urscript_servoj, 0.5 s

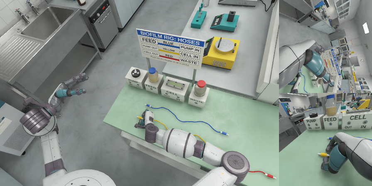R joints 112 48 -95 128 -153 58 -55, 680 13 1, 14 62 -77, 98 -22 1, 12, tips 24 35 133, 26 82 135, 9 54 93. L joints 106 46 -11 136 -117 97 -33, 589 178 558, 56 -83 1, -78 -52 36, 119, tips 21 13 152, 30 -130 154, 6 -130 154. Torso joints 330. Base. Camera 235 -299 1153, 48 28 -83, 24 -95 -18
servoj([1.9619, 0.8347, -1.6633, 2.2336, -2.6767, 1.0153, -0.9649]) # right
rq_move(229) # right
set_thumb([0.024, 0.035, 0.133]) # right
set_index([0.026, 0.082, 0.135]) # right
set_middle([0.009, 0.054, 0.093]) # right
servoj([1.8579, 0.7948, -0.1840, 2.3691, -2.0435, 1.6940, -0.5813]) # left
rq_move(0) # left
set_thumb([0.021, 0.013, 0.152]) # left
set_index([0.030, -0.130, 0.154]) # left
set_middle([0.006, -0.130, 0.154]) # left
set_torso([0.330])
set_base([0.000, 0.000, 0.0000])

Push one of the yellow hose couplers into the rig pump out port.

servoj([1.9556, 0.8345, -1.6641, 2.2309, -2.6846, 1.0125, -0.9632]) # right
rq_move(242) # right
set_thumb([0.024, 0.040, 0.134]) # right
set_index([0.026, 0.077, 0.135]) # right
servoj([1.8569, 0.7947, -0.1843, 2.3684, -2.0442, 1.6929, -0.5822]) # left
set_base([0.000, 0.000, 0.0001])
